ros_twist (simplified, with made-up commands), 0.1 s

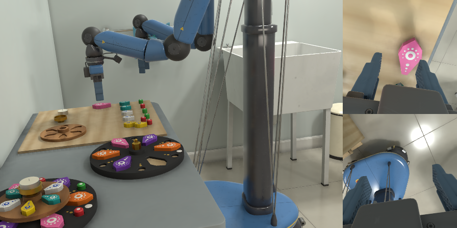R 363 -318 879, 0 0 -100, -17 -99 0, 94. L 522 106 862, -1 0 -100, 19 -98 0, 54. Base. Camera 267 1516 1207, -1 -95 -30, -100 3 -6

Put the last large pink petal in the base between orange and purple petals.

right_twist: {linear: {x: 0.000, y: 0.000, z: 0.000}, angular: {x: 0.00, y: 0.00, z: 0.00}}
right_gripper: {position: 0.094}
left_twist: {linear: {x: 0.004, y: -0.050, z: -0.036}, angular: {x: -0.03, y: -0.01, z: -0.05}}
left_gripper: {position: 0.054}
cmd_vel: {linear: {x: 0.000, y: 0.000}, angular: {z: 0.00}}
